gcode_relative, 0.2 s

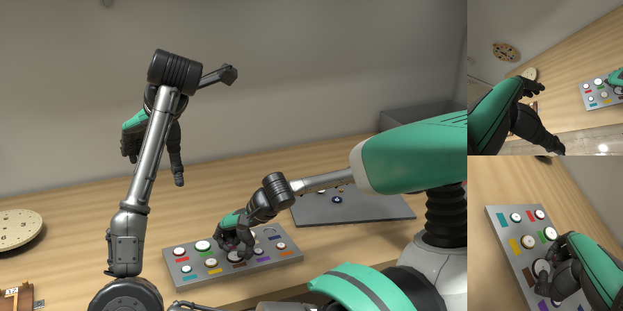R 536 94 866, 0 1 -100, 94 34 0, 9, tips 17 30 107, 17 66 108, 7 44 74, -10 40 66, -22 39 60. L 467 285 1185, 0 0 -100, -100 0 0, 96, tips 15 12 123, 21 -106 124, 4 -106 125, -13 -107 122, -28 -104 102. Base. Camera -242 613 1578, 75 -50 -44, -57 -82 -3

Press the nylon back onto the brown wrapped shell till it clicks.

T1 G91 G1 X0.0 Y-0.7 Z-1.7 A0.0 B0.0 C0.0 S8.0
T1 M100 (thumb) -0.3 -2.9 0.1
T1 M100 (index) 0.0 -1.6 -0.2
